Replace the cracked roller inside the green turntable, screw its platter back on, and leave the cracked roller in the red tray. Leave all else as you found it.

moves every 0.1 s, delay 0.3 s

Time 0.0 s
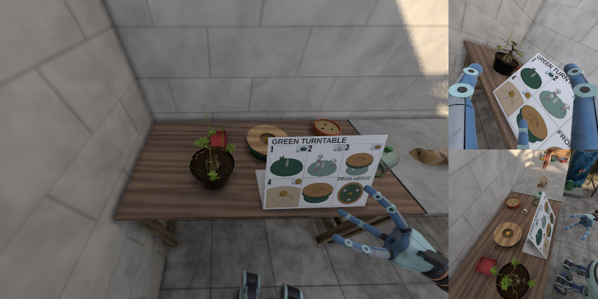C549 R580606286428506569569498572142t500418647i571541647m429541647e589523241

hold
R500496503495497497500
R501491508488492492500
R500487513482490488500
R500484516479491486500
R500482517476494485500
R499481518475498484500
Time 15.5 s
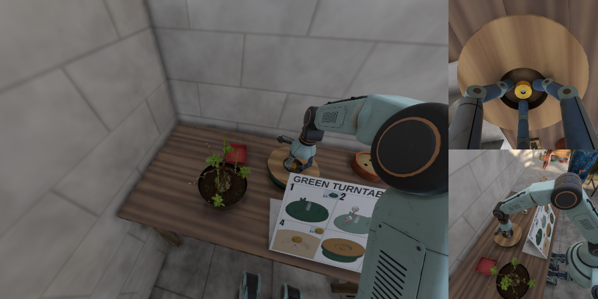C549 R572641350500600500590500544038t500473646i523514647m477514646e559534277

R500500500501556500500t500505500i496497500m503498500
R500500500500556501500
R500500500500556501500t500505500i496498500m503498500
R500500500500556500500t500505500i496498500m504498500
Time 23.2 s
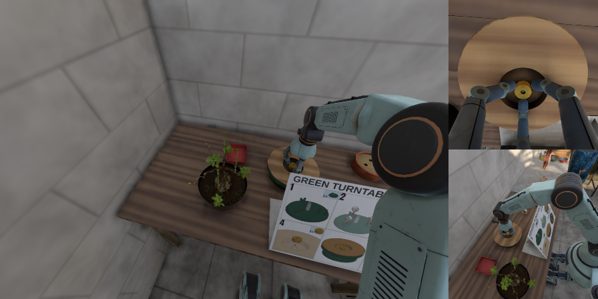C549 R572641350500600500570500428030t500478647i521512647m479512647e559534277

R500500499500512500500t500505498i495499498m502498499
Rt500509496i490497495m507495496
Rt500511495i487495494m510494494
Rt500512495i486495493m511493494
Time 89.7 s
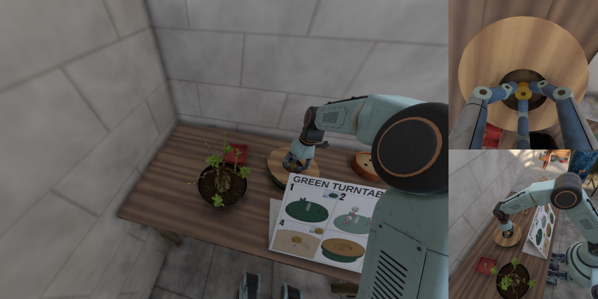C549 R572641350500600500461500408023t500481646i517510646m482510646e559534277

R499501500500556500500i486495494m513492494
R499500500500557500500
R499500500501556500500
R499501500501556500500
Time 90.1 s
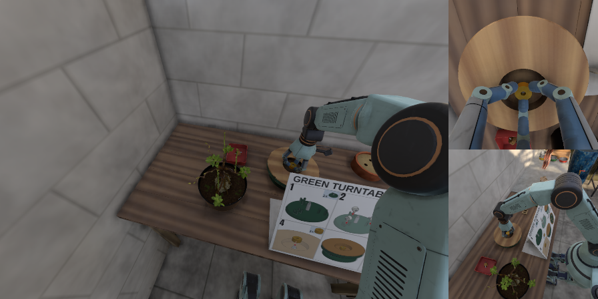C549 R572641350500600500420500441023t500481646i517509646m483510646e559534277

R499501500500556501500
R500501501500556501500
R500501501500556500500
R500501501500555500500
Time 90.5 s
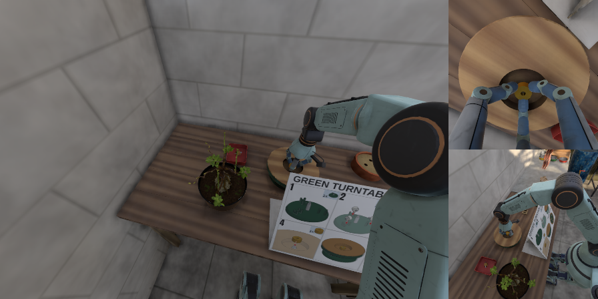C549 R572641350500600500405500531023t500481646i517509646m482510646e559533277

R500501501500555501500
R500501500500556501500
R501501500500556500500i486496494m512491494
R501501500500556500500
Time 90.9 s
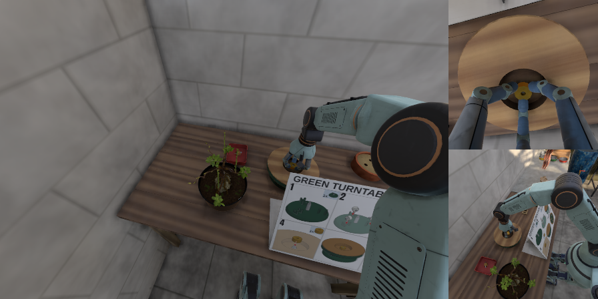C549 R572641350500600500450500587023t500481646i517509646m482510646e559534277

R501501500501556500500
R501501500501555500500
R501501500500556500500
R501501500500556501500
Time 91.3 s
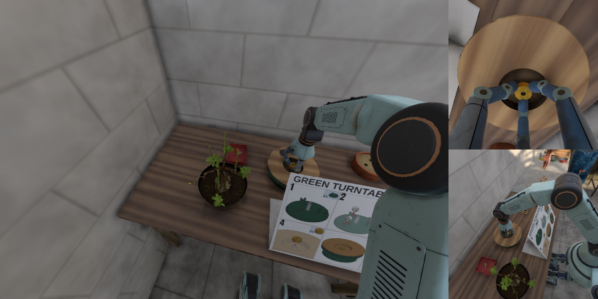C549 R572641350500600500531500595023t500481646i517509646m482510646e559534277

R501501499500556501500
R501501499500556500500
R501501499500556500500
R500501499500556500500
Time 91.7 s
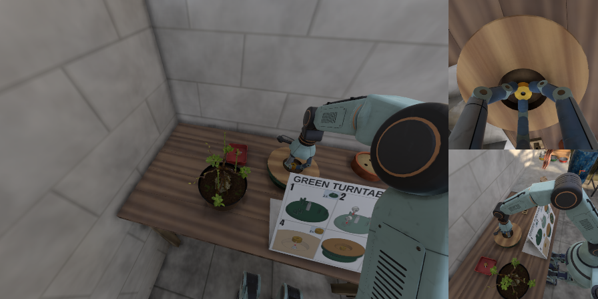C549 R572641350500600500591500541023t500481646i517510646m482510646e559534277

R500501499500556500500
R500501498500555500500
R500501498500556500500
R500501499500556500500
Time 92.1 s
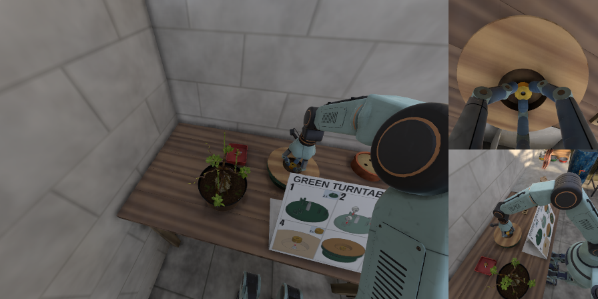C549 R572641351500600500591500459023t500481646i517510646m482510646e559534277

R499501499500552500500t500508496i489497495m509493495
R499501499500533500500t500503499i496499499m503498499
Rt500499500i501500500m499501500
Rt500497500i503502500m497502500
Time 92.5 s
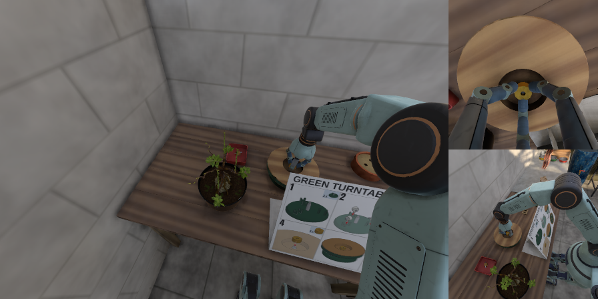C549 R572641350500600500531500405023t500481646i517509646m482510646e559534277

Rt500495500i504503500m496502500
Rt500493500i505504500m495503500
Rt500495500m497502500
hold
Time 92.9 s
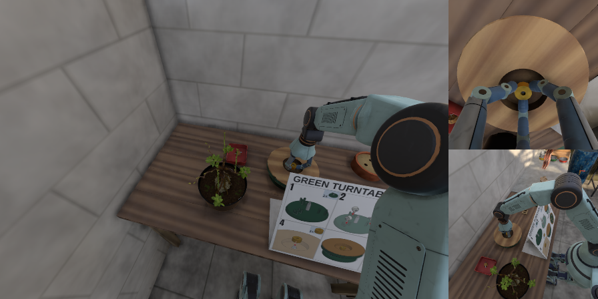C549 R572641350500600500502500400027t500479647i519510647m481511646e559534277

R500500500500496500500
R500500500500477500500
R500500500500456500500
R500500500500447500500
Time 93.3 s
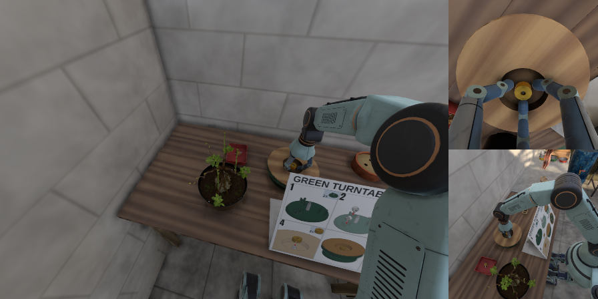C549 R572642350500600500503500400038t500473646i524513647m477513646e559534277

R500500500500445500500
R500499500500444500500
R500499500500444500500
R500500500500444500500
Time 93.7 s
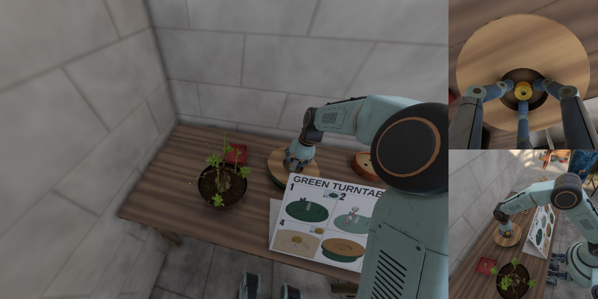C549 R572642350500600500554500416038t500473646i524514647m477513646e559534277

R501500500499444500500
R501500500499444499500
R500500500500445500500
R499500500500444500500
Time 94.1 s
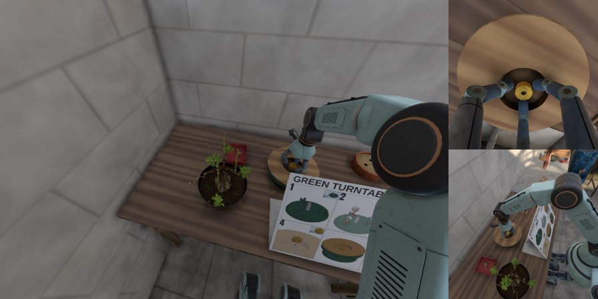C549 R572641350500600500599500484038t500473646i524514647m477513646e559534277

R500500500500444500500
R500500500500444500500
R500500500500445500500
R500500500500445500500
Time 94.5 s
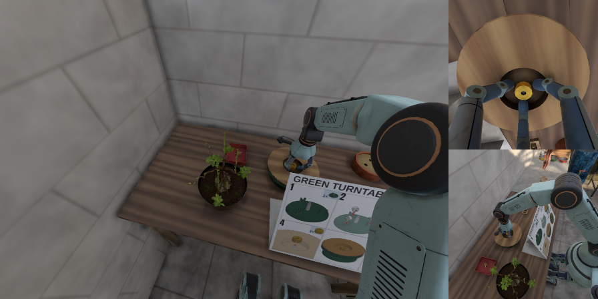C549 R572641350500600500571500571038t500473646i524514647m477513646e559534277

R500500500499444499500
R500500500499444499500
R500500500500444500500
R500500500500444500500
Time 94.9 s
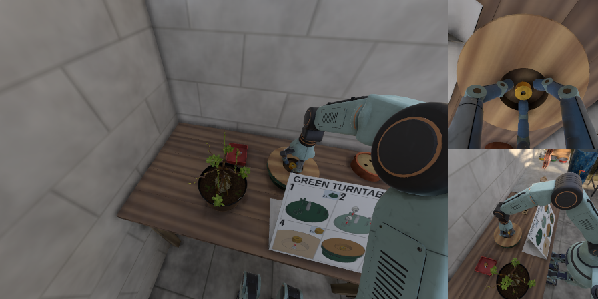C549 R572641350500600500496500600038t500473646i524514647m477513646e559534277

R500500500500445500500
R500500500500445500500
R500500500500444499500
R500500500500444499500
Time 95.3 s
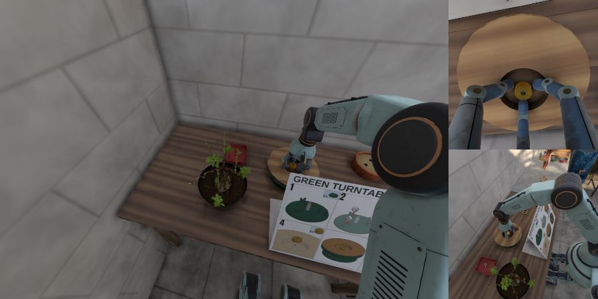C549 R572641350500600500430500571038t500473646i524514647m477513646e559534277

R500500500499444500500t500505500i495497500m503498500
R500500500499444500500
R500500500500444500500t500505500
R500499500500445500500t500505500i495497500m503498500
